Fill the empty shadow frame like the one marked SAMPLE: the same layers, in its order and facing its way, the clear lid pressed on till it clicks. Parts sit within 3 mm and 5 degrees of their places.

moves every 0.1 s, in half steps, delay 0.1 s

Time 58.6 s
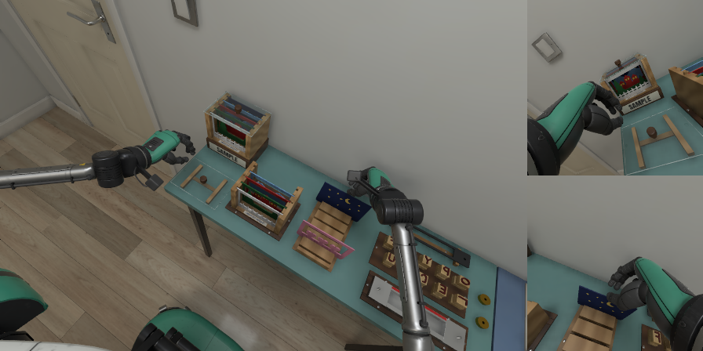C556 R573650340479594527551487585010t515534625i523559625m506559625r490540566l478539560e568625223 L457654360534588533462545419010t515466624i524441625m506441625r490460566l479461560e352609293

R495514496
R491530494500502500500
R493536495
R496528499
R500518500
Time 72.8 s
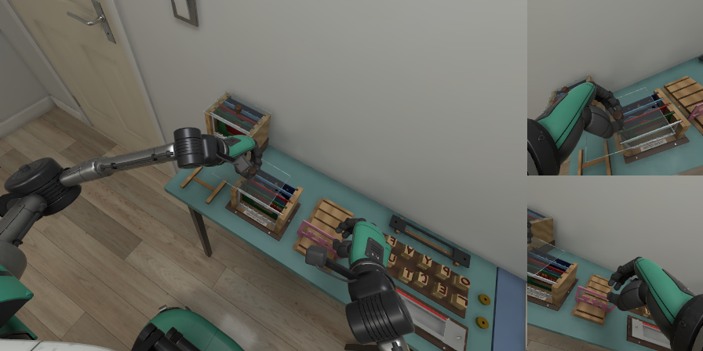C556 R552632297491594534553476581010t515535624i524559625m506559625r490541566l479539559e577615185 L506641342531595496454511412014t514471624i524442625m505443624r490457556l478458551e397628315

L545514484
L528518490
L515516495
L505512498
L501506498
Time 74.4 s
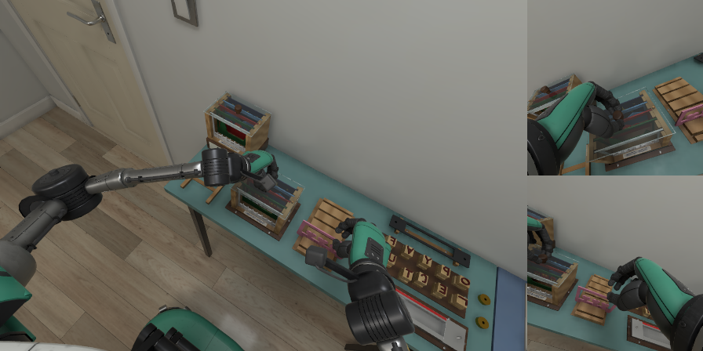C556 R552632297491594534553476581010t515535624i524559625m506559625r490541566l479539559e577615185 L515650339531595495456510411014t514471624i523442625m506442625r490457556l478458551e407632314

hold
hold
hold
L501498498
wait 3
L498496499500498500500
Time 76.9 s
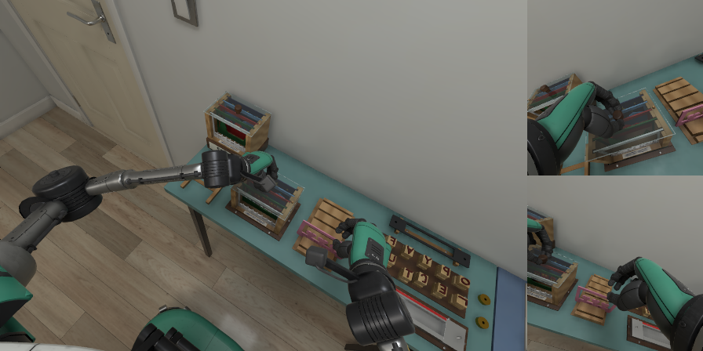C556 R552632297491594534553476581010t515535624i524559625m506559625r490541566l479539559e577615185 L515650339532595496457511410014t515471624i523442625m506442625r490457556l478458551e407632314

L500526500
L500530500
L500534500
L500536500
L502500501499500502500
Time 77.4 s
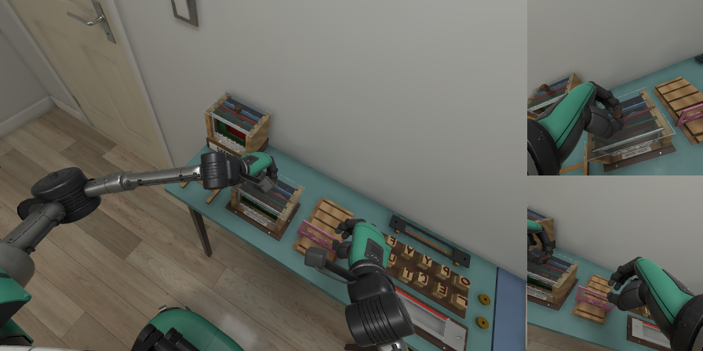C556 R551632296491594534553476581010t515535624i524559625m506559625r490541566l479539559e577615185 L515651339533594497457512410013t515470624i523442626m506442625r490457556l478458551e406633314

hold
hold
Li499508497
hold
hold
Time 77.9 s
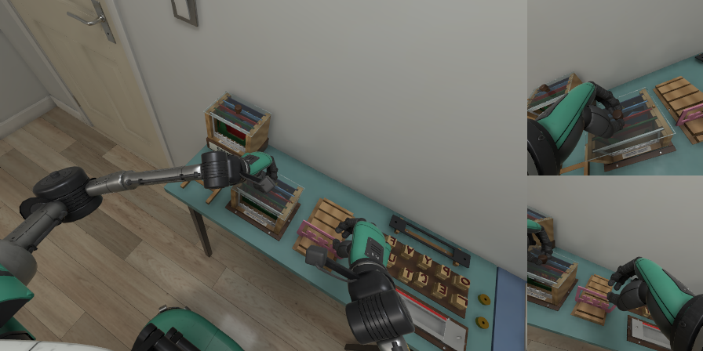C556 R552632297491594534553476581010t515535624i524559625m506559625r490541566l479539559e577615185 L515651339532595496457511410014t515471624i524442626m506442625r490457556l478458551e407633314

L503498499499500502500
L503494499
hold
L500492500
hold
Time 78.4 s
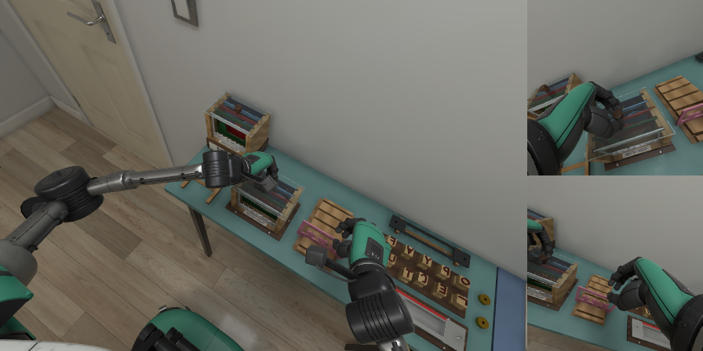C556 R552632297491594534553476581010t515535624i524559625m506559625r490541566l479539559e577615185 L515650339531595496457510410014t515471624i524442626m506442625r490457556l478458551e407633314

L500494500
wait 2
Lt501491498i499504498m500504498
L498498499t500501500i500501500m500501500
Li500499500m500499500
Lt500501500i500498500m500498500
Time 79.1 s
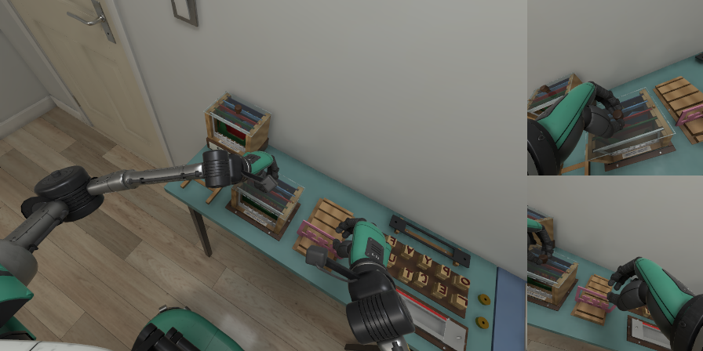C556 R552632297491594534553476581010t515535624i524559625m506559625r490541566l479539559e577615185 L515650339531595496457510410015t516471624i524441626m506442625r490457556l478458551e407633314

L501498498t500501500i500497500m500497500
Lt500502500i500497500m500497500
Lt500508500i500489500m500489500r500501504l500501503
Lt500509500i500488500m500488500
Lt500506500r500502507l501502506
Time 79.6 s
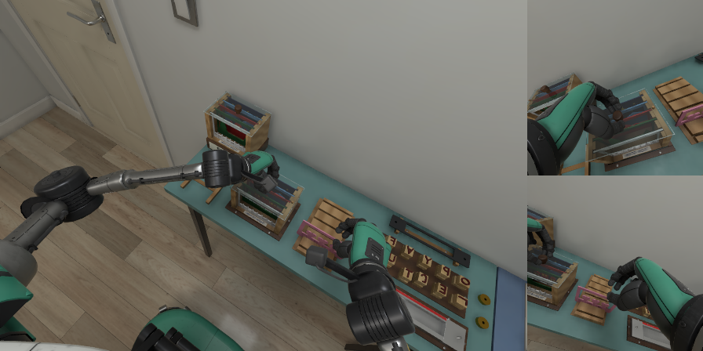C556 R552632297491594534553476581010t515535624i524559625m506559625r490541566l479539559e577615185 L515650339531595496457510410024t515475624i524436626m506436625r490457557l478459551e407632314

Lt500501500m501496500
Lr500500503l500500503
Lr500500502l500500502
R500500500 Lr500500502l500500502
hold
Lr500500502
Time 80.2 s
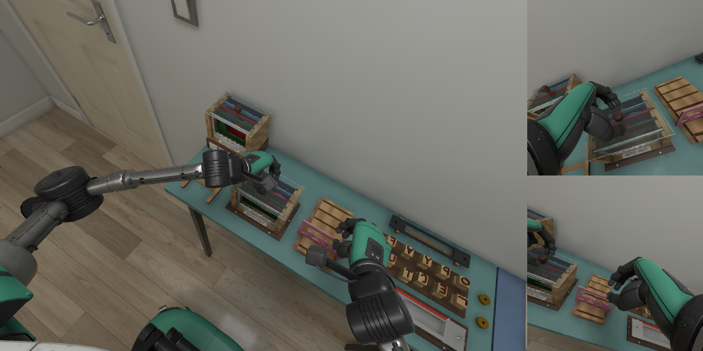C556 R552632297491594534553476581010t515535624i524559625m506559625r490541566l479539559e577615185 L515650339531595496457510410039t515480624i524426626m506427625r490459565l478461559e407632314

hold
L500490500
L500472500
L494448500
L484426498
L460424499503500499500
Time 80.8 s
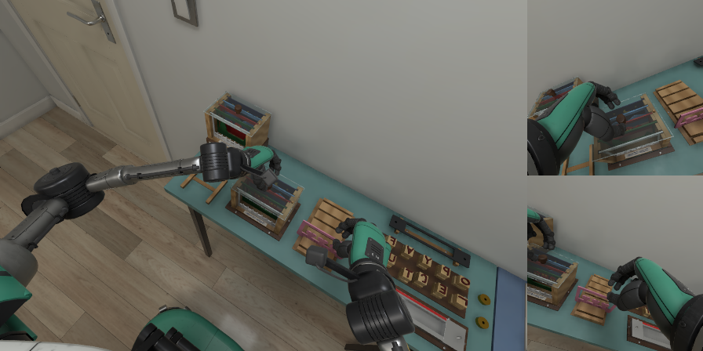C556 R552632297491594534553476581010t515535624i524559625m506559625r490541566l479539559e577615185 L514642339531595496457510410039t515480624i524426626m506427625r490459566l478460559e408631315

L428440497506500500500e440474504
L405460494509500499500e411480497
L396470495509500499500e398482487
L396476495509500499500
L403476495509500499500
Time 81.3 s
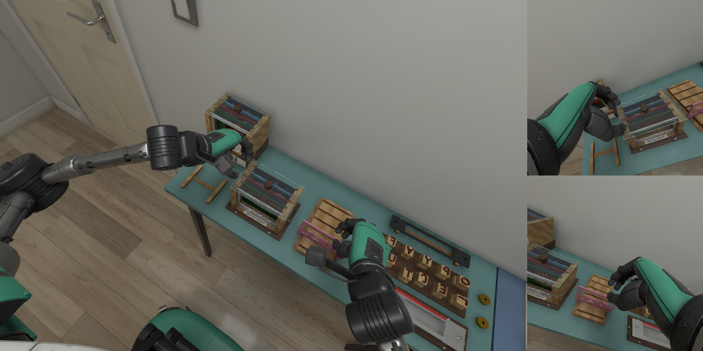C556 R552632297491594534553476581010t515535624i524559625m506559625r490541566l479539559e577615185 L493629338532595503458517411039t515480624i524426626m507427625r490459566l478460559e392625315

L413480495509500499500
L428484497
L445488497504502500500
L460490499
L475494498502500501500
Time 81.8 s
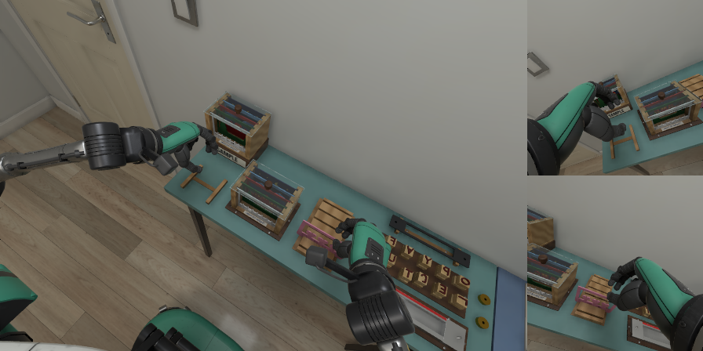C556 R552632297491594534553476581010t515535624i524559625m506559625r490541566l479539559e577615185 L474625337533594509458524413039t515480624i524426626m507427625r490459566l478460559e369618306

L485496500
L492498499
hold
hold
hold
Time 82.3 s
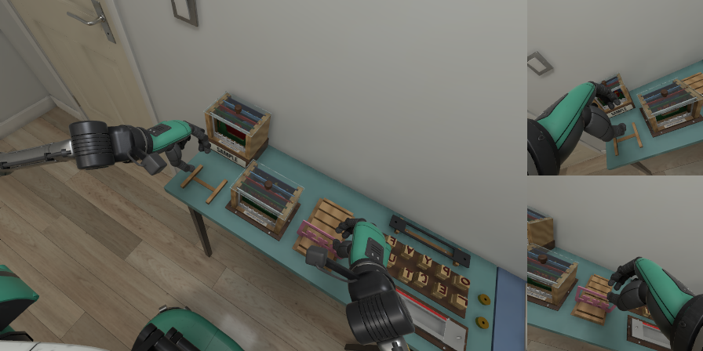C556 R552632297491594534553476581010t515535624i524559625m506559625r490541566l479539559e577615185 L471624337533594510458524413039t515480624i524426626m507427625r490459566l478460559e364615303

hold
hold
hold
hold
hold
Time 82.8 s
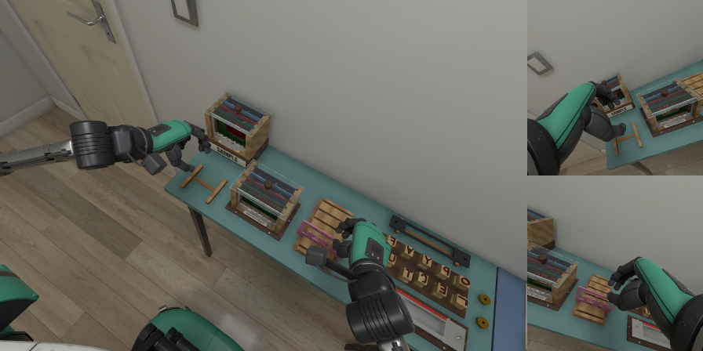C556 R552632297491594534553476581010t515535624i524559625m506559625r490541566l479539559e577615185 L471624337533594509458524413039t515480624i524426626m507427625r490459566l478460559e364615303

hold
hold
hold
hold
hold
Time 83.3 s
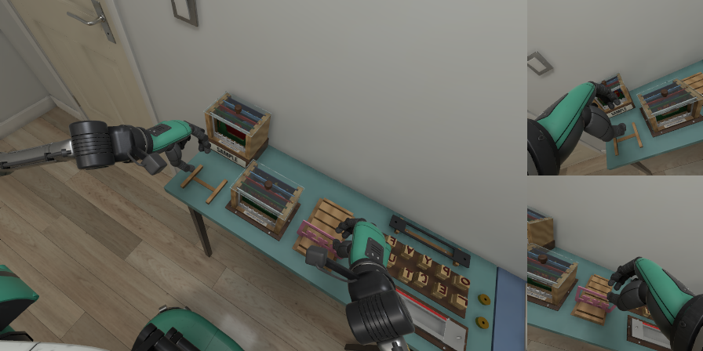C556 R552632297491594534553476581010t515535624i524559625m506559625r490541566l479539559e577615185 L471624337533594509458524413039t515480624i524426626m507427625r490459566l478460559e364615303

done
